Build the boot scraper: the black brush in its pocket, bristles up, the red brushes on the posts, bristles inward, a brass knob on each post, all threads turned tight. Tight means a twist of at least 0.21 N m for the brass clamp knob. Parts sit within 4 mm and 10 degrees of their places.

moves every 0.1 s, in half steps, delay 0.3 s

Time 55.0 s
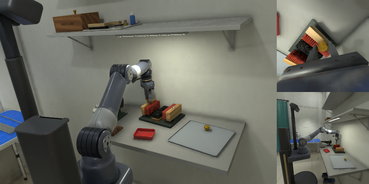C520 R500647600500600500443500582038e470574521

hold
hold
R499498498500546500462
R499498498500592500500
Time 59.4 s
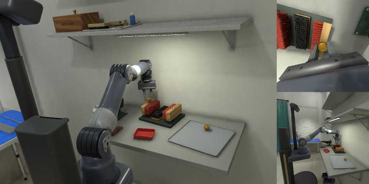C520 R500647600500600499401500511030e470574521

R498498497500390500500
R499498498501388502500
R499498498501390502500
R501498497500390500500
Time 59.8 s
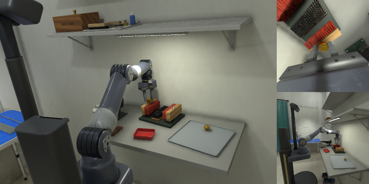C520 R500647600500600499425499434038e470575522

R499498498500390500500
R499498498501390502500
R501500497501390502500
R501498497500390500500
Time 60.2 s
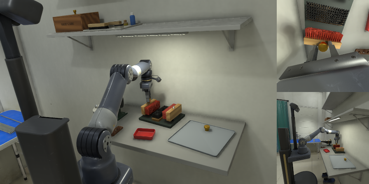C520 R500647600500600499499499400038e470575522

R501498497500390500500
R499498498501390502500
R501498497501390502500
R501498497500388500500
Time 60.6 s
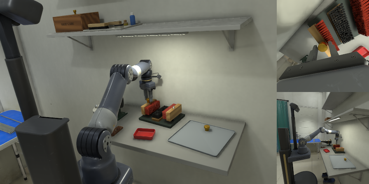C520 R500647600500600499574499432038e470575522

R501498497500390500500
R499500498500390500500
R499500498500390500500
R499498498501390502500
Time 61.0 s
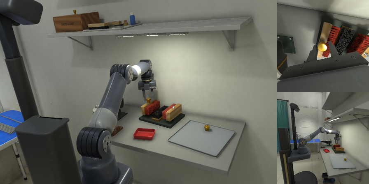C520 R500647600500600499600500509038e470575522

R501496497501390502500
R501498497500390500500
R501498497500390500500
R500498500501390502500
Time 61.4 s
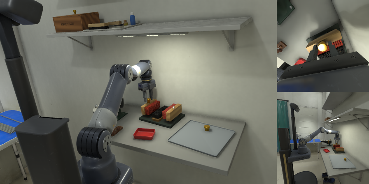C520 R500647600500600499560501580038e470575522

R502498499503390501500
R501500497502390499500
R499498498500390500500
R499498498500396500500
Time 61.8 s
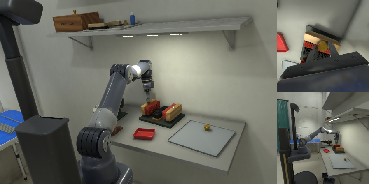C520 R500647600500600499481501598038e470574522

R501498497501434502500
hold
R501500497500498500500
R499500498
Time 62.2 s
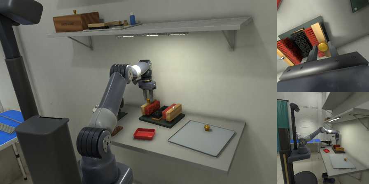C520 R500647600500600500418500557038e470574521

R499498498500508500462
R499498498500546500500
R501498497500588500500
R503498496499608498500
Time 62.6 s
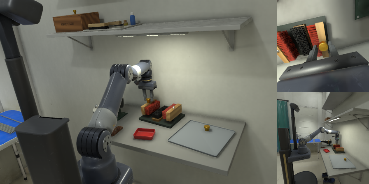C520 R500647600500600500416500555038e470574521

R503498496499612498500
R501498497499612498500
R501498497499610498500
R501498497499610498500
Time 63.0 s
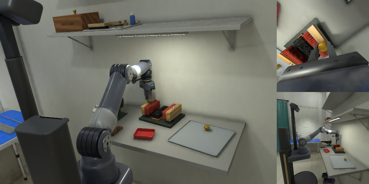C520 R500647600500600500466500594030e470574521

R501498497499612498500
R502498499497612499500
R502498499497610499500
R502498499500610500500
